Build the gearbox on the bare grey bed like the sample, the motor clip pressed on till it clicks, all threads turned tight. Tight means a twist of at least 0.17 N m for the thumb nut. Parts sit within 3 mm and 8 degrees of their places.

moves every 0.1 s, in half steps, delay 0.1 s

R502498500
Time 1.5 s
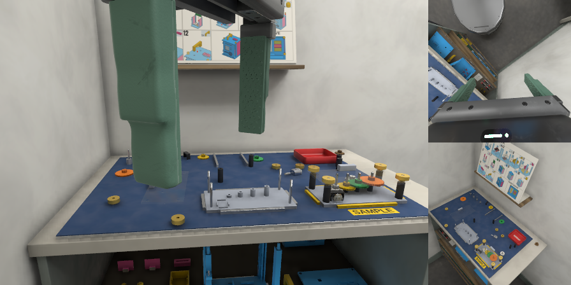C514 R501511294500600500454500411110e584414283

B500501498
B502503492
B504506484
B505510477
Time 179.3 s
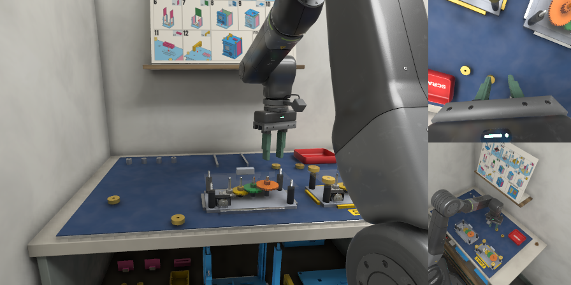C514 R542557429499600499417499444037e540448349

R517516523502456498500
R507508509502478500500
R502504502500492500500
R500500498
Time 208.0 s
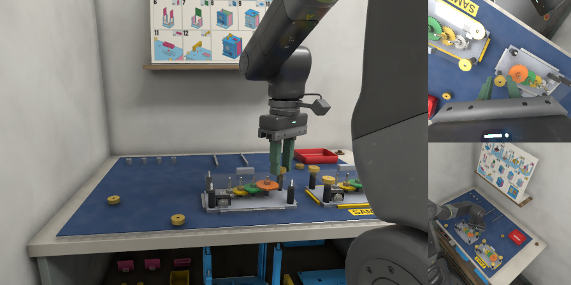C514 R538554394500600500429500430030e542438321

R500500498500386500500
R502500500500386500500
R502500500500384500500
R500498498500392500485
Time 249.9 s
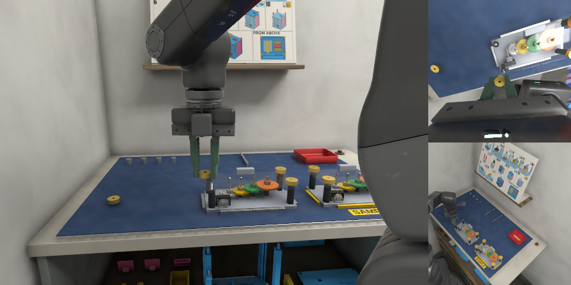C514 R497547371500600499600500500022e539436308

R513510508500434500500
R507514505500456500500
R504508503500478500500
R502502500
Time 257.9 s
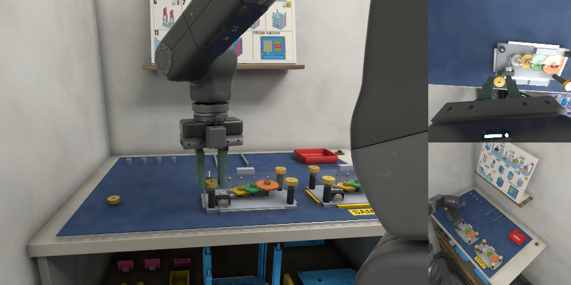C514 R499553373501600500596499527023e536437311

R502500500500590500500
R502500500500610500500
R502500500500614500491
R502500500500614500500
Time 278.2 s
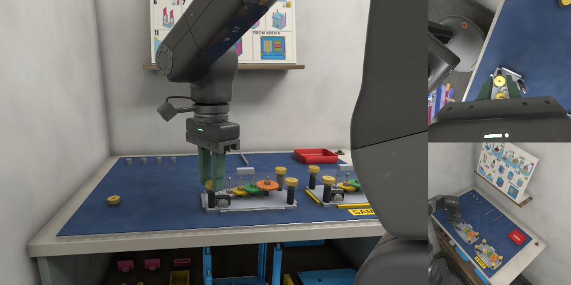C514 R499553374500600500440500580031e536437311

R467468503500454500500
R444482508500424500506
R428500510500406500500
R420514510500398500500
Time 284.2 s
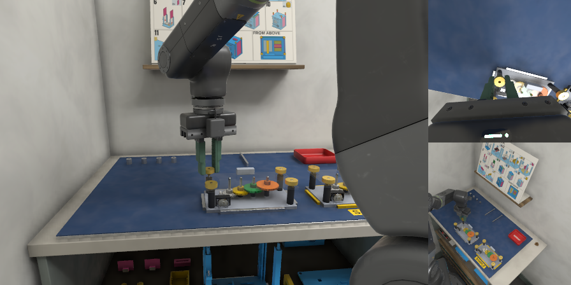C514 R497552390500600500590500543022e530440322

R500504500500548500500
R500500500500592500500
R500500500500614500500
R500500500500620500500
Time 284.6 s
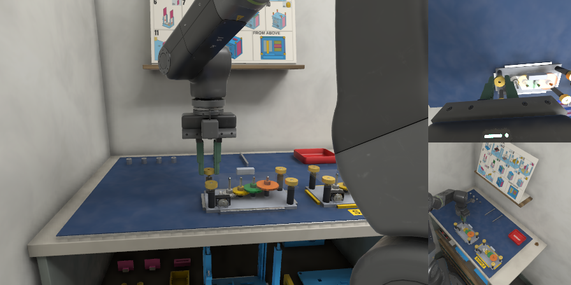C514 R497553390500600500600500500022e530440323

R500500500500620500500
R500500500500620500500
R500500500500620500500
R500500500500620500500
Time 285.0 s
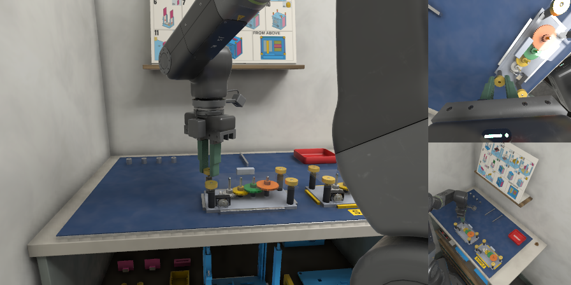C514 R498553390500600500563500422022e530440322

R500500500500620500500
R500500500500620500500
R500500500500620500500
R500500502500620500500
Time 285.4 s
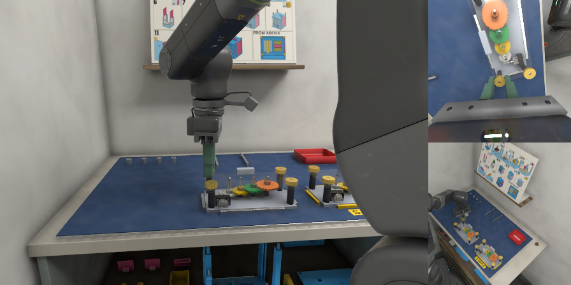C514 R498553390500600500480500402022e530440322

R500500502498620500500
R500500502500620500500
R500500502500620500500
R500500502500620500500
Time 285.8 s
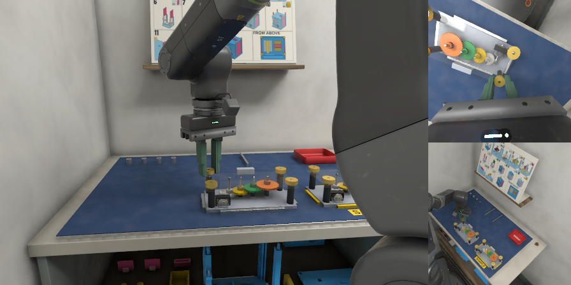C514 R497553390500600500411500454022e530440322

R500500502500620500500
R500500502500620500500
R500500502500620500500
R502500502502620500500
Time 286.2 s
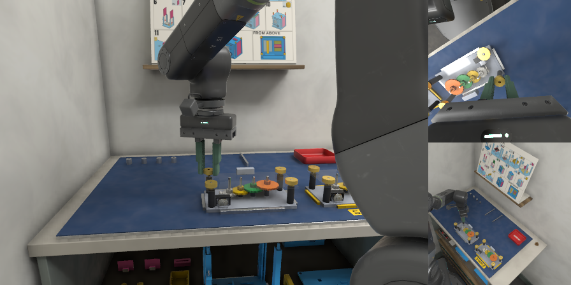C514 R497553390500600500408500539022e530440323

R502500502502620500500
R502500502502620500500
R502500502500620500500
R502500500500620500500
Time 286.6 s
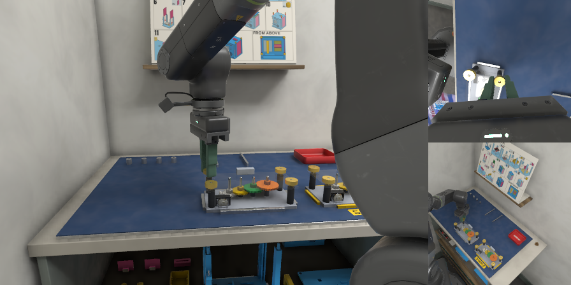C514 R497553390500600500472500596022e530440323

R502500500502620500500
R502500500502612500500
R502500500500572500500
hold
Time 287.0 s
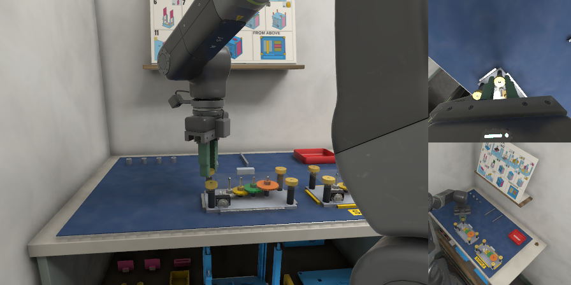C514 R497553390500600500552500586022e530440322

hold
hold
R502500500500502500510
R502500498500496500508
R502500498500456500500
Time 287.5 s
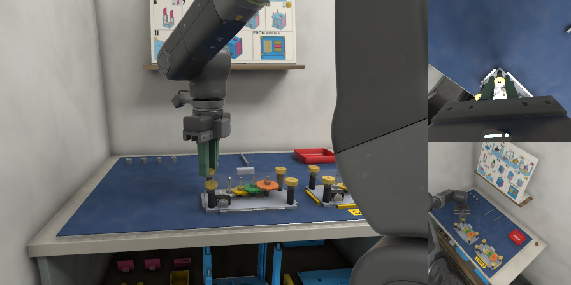C514 R497553390500600500556500583022e530440323

R502500498500410502500
R502498500500390502500
R502498500500388500500
R502498498500386500500
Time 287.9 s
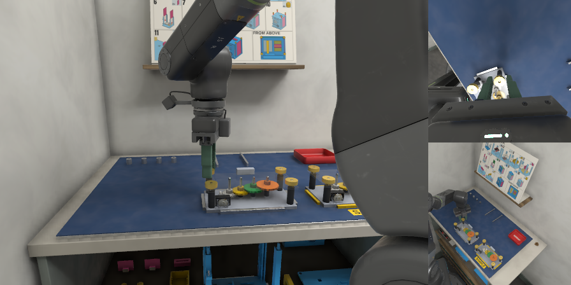C514 R497553390500600500506500600030e530440322

R500500498500386500500
R500500498500386500500
R502500500500386500500
R502498500500386502500
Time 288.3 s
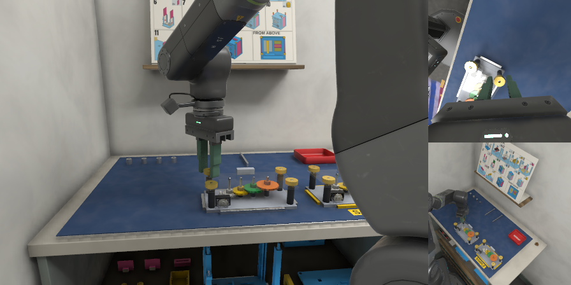C514 R497553390500600500429500571030e530440322

R502498498500386502500
R502498498500386500500
R502500498500386500500
R500500500500386500500
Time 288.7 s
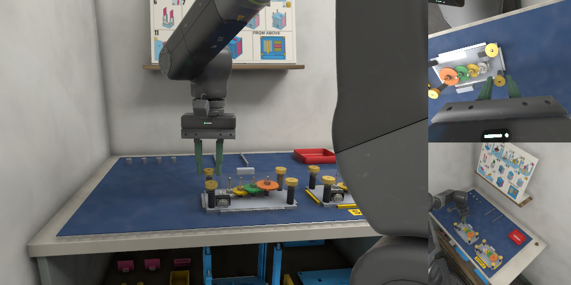C514 R498553390500600500400500494030e530440322

R500500500500386500500
R500498498500386500500
R502498498500388500500
R502498498500388502500
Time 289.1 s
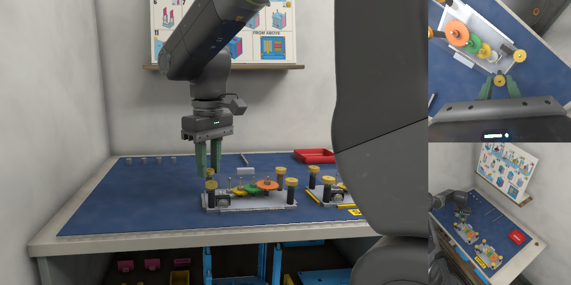C514 R497553390500600500439500421030e530440323

R502500500500386502500
R502500500502386500500
R502498500502386500500
R500498498500386500500
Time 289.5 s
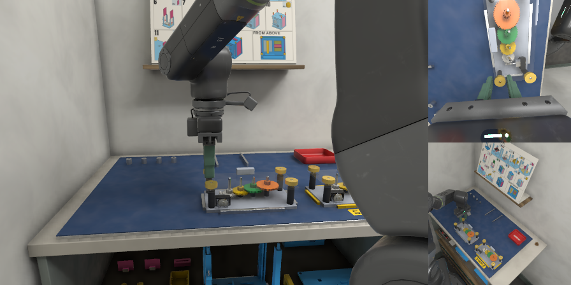C514 R497553390500600500518500402030e530440323

R500500498500386500500
R502500498500386500500
R502498498500386500500
R502498500500386500500
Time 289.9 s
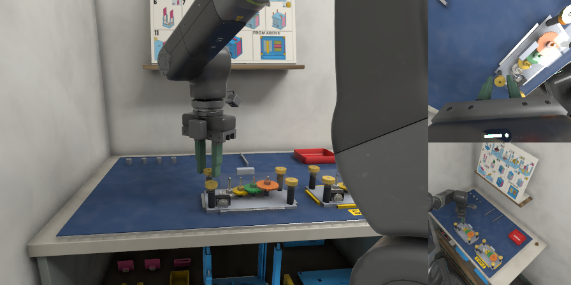C514 R497553390500600500586500448030e530440323

R500498500500394502485
R502500498500432502500
R502500498500480500500
R502498498500542500500
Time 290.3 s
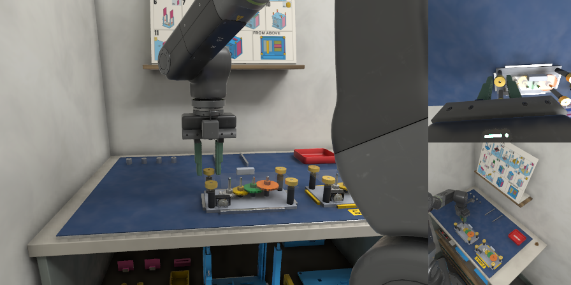C514 R497553390500600500599500517030e530440323

R500498500500588500500
R502498500500610500500
R502498500500614500500
R500498500500614500491
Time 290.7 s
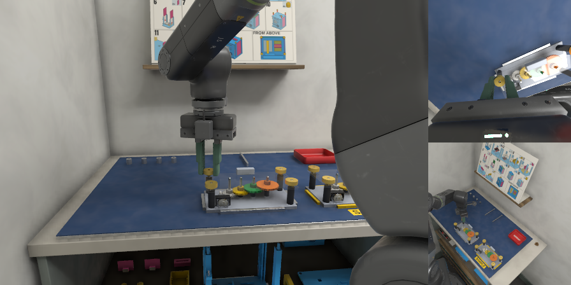C514 R497553390500600500594500465022e530440323

R500498500500614500500
R500498500500614500500
R500498500500614500500
R500498500500614500500
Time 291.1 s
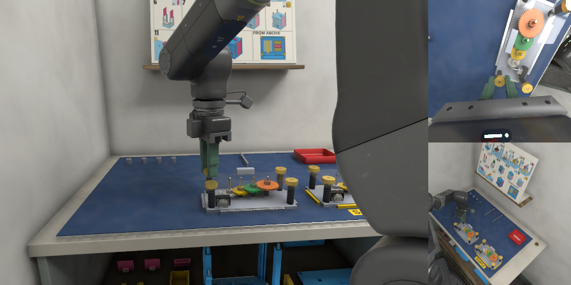C514 R497553390500600500536500407022e530440322

R500498500500614500500
R500498500500614500500
R500498500500614500500
R500498500498612500500
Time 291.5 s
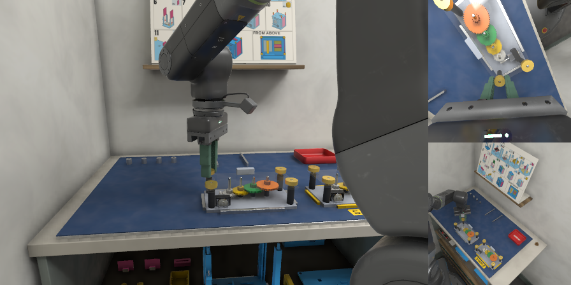C514 R497553390500600500454500411022e530440322

R500498500498612500500
R500498500500614500500
R502498500500614500500
R502498500500614500500
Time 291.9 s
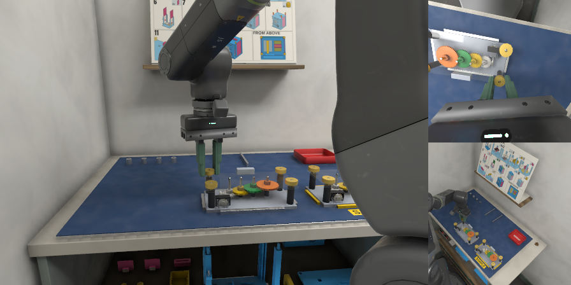C514 R497553390500600500403500475022e530440322

R502498500500614500500
R502498500500614500500
R502498500500614500500
R502498500500614498500
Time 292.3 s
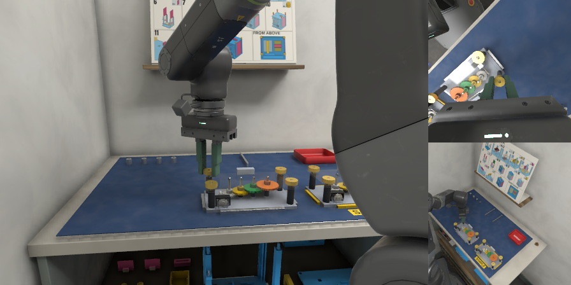C514 R497553390500600500417500556022e530440322

R502498500500614500500
R502498500500614500500
R502498500500614500500
R502498500500614500500
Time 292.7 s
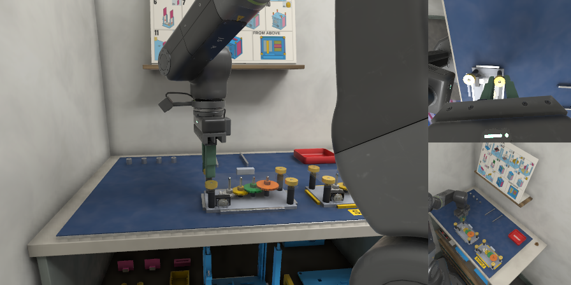C514 R497553390500600500487500599022e530440322

R502498500500606500500
R502498500500566500500
R502498500500524500500
hold
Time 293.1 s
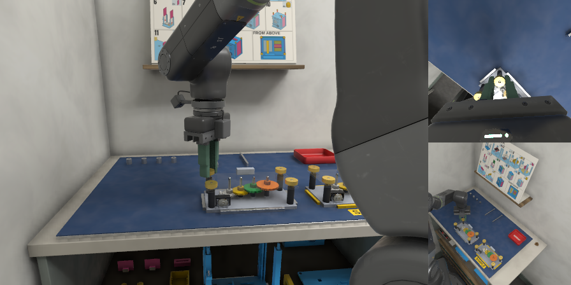C514 R497553390500600500554500584022e530440322

R502498498500500500500
hold
R502498500500500500510
R502498500500502500508
R502498500500494500500
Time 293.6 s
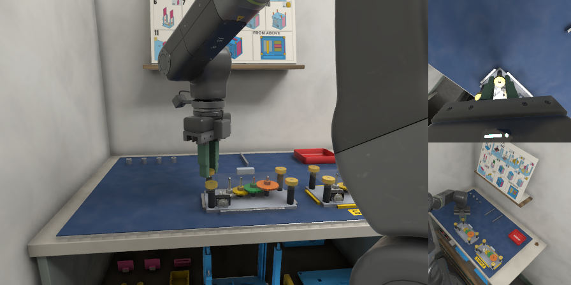C514 R497553390500600500556500583022e530440322

R502500498500454500500
R500500498500412500500
R500500498500390500500
R502498498500386500500
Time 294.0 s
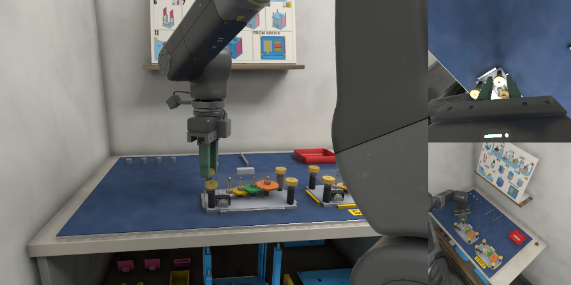C514 R497553390500600500527500596030e530440322

R502498498500386500500
R502498498500386500500
R500500500500386500500
R502500500500386500500
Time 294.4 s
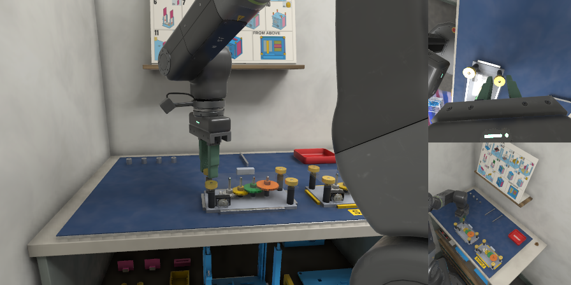C514 R497553390500600500446500584030e530440322

R502500498500386500500
R502498498500388500500
R500498498500388500500
R500498500500386500500
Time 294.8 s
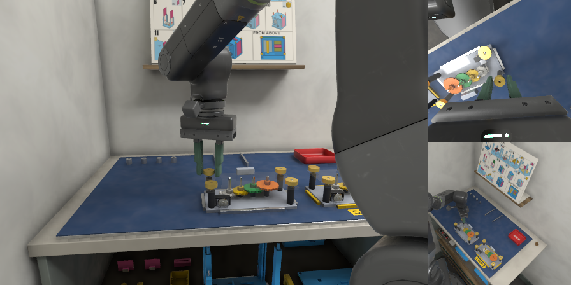C514 R497553390500600500401500515030e530440322

R502500500500386500500
R502500498500386500500
R502500498500386500500
R500498498500386500500
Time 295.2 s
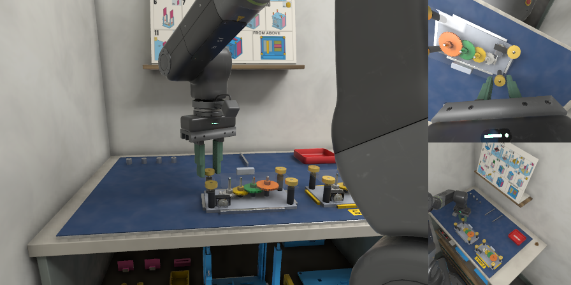C514 R497553390500600500423500436030e530440322

R502498500500386500500
R502498500500386500500
R502500498500386500500
R500500498500386500500
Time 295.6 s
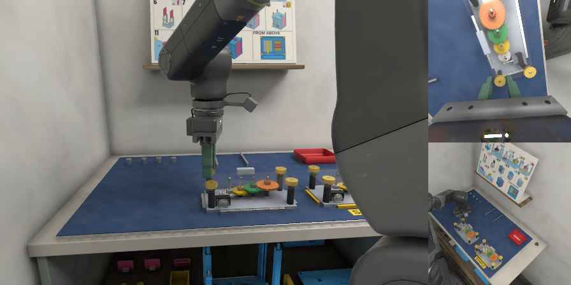C514 R497553390500600500497500400030e530440323

R500498498500386500500
R502498500500386500500
R502498500500388502500
R502500500500388502500
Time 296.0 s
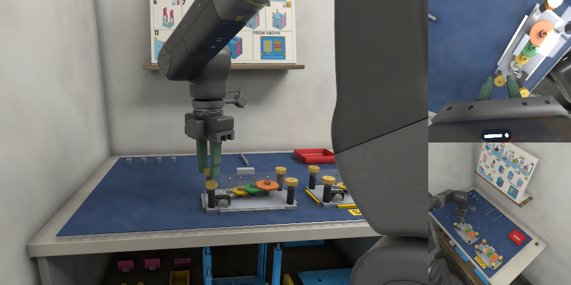C514 R497553390501600500573499432030e530440323

R502500498502386500500
R502500498502392500485
R500498498500432500500
R500498500500480500500
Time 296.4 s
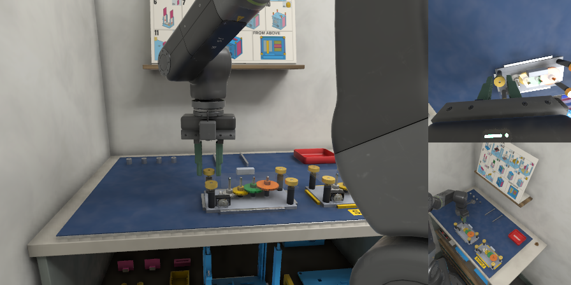C514 R497553390500600500600500507030e530440322

R502498500500540500500
R502500498500588500500
R502500498500610500500
R500500498500614500500
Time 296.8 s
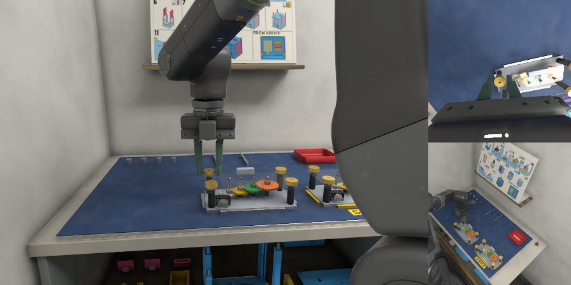C514 R497553390500600500599500486030e530440323

R500498498500614500500
R500498500500614500500
R500498500500614500500
R502498500500614500491
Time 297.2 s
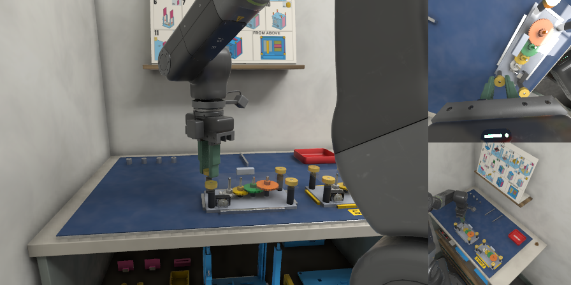C514 R497553390500600500555500416022e530440323

R502498500500614500500
R502498500500614500500
R500498500500614500500
R500498500500614500500
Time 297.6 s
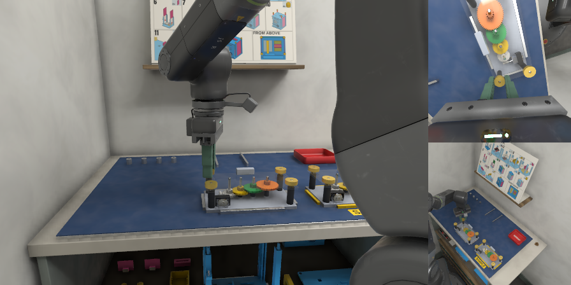C514 R497553390500600500474500403022e530440323

R500498500500614500500
R502498500500614500500
R502498500500614500500
R502498500500614500500
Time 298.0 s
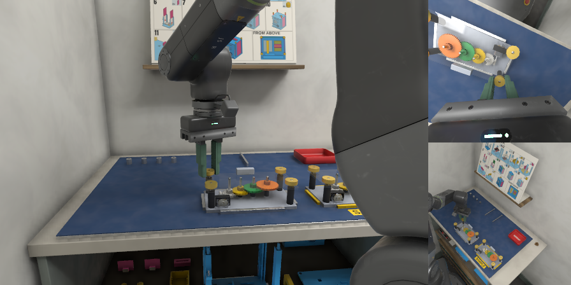C514 R497553390500600500410500456022e530440323

R502498500500614500500
R502498500500614500500
R502498500500612500500
R502498500500612500500
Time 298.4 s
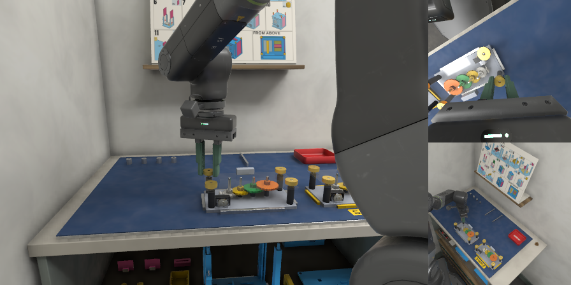C514 R497554390500600500407500538022e530440322

R502498500500614500500
R502498500500614500500
R502498500500614500500
R502498500500614500500
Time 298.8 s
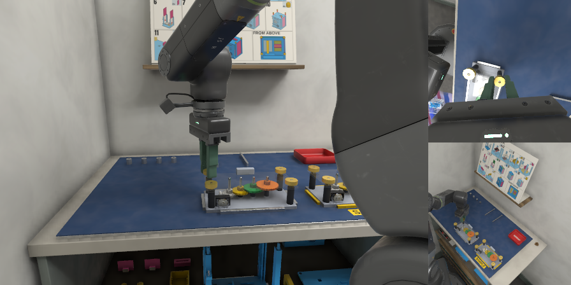C514 R497554390500600500466500594022e530440322

R502498500498614500500
R502498500498606500500
R502498498500568500500
hold
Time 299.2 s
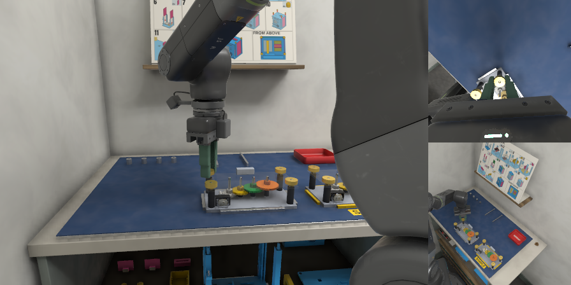C514 R497554390500600500546500589022e530440323

R502498498500504500500
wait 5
R504498499
hold
hold
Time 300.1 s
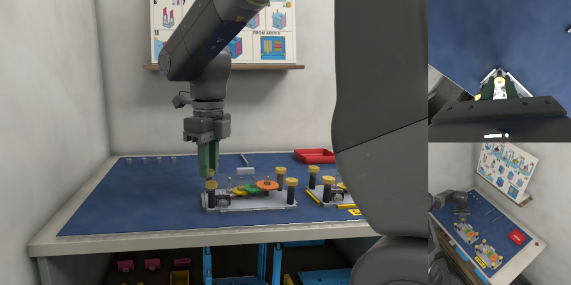C514 R497554390500600500556500583022e530440323

R502498498500502500510
R502498498500496500508
R502498498500456500500
R502498498500412500500
R502498500500390500500
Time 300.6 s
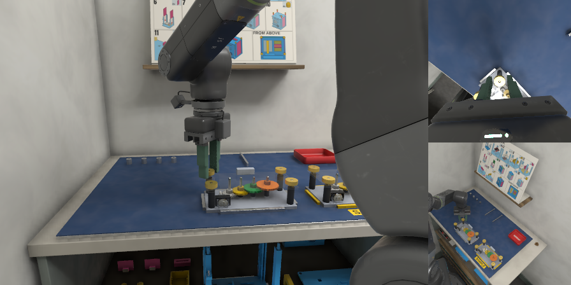C514 R498553390500600500545500589032e530440322

R502498500500386500500
R502500498500386500500
R500500498500386500500
R500498498500386502500
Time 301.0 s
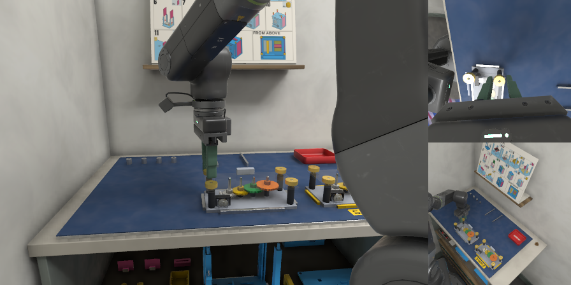C514 R498553390500600500465500594030e530440322

R502498500500386502500
R502498500500386500500
R502500498500386500500
R500500498500386500500
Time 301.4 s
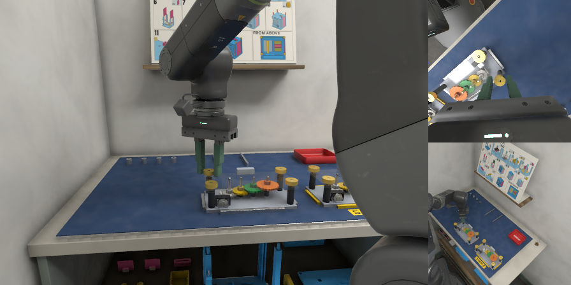C514 R498553390500600500406500535030e530440322

R502498498500386500500
R502498500500386500500
R502500500500386500500
R500500498500388500500
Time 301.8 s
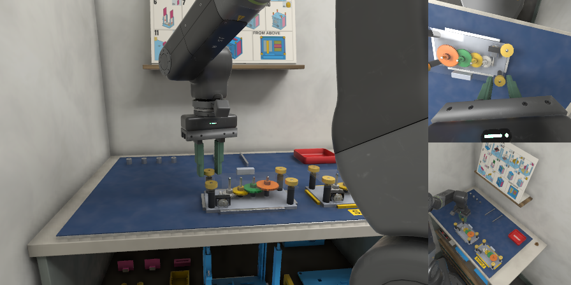C514 R498553390500600500412500453030e530440322

R500498498500388500500
R502498498500386500500
R502500500500386500500
R502500500500386502500
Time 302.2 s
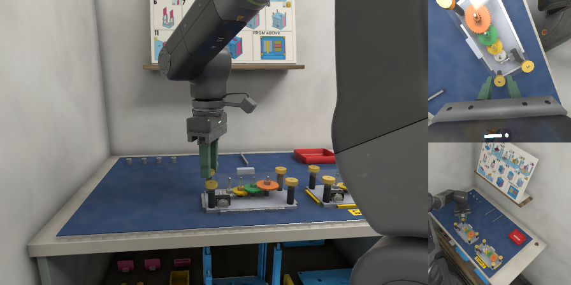C514 R498553390500600500476500403030e530440323

R500498500500386502500
R502498498502386500500
R502498498502386500500
R502500498500386500500
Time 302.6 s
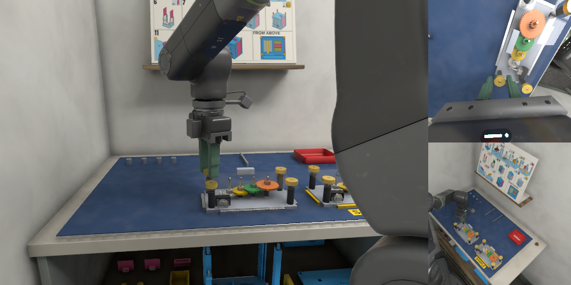C514 R498553390500600500557500418030e530440322

R500500500500386500500
R500498500500386500500
R502498498500394500485
R502500498500432502500
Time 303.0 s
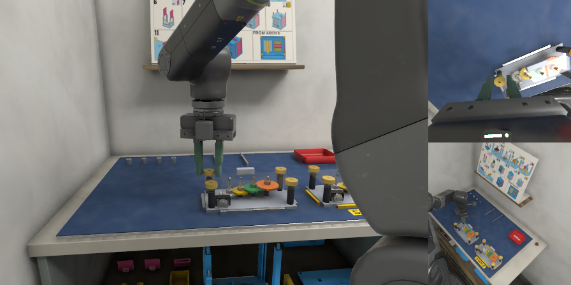C514 R497553390500600500599500488030e530440323

R502500498500480502500
R502498498500542500500
R502498498500590500500
R502498498500610500500
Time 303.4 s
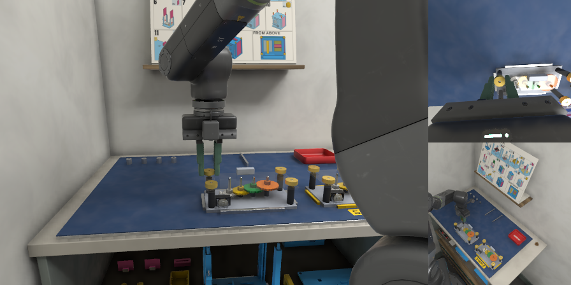C514 R497553390500600500600500505022e530440322

R502498498500614498500
R502498498500614498491
R502498498500614500500
R502498500500614500500
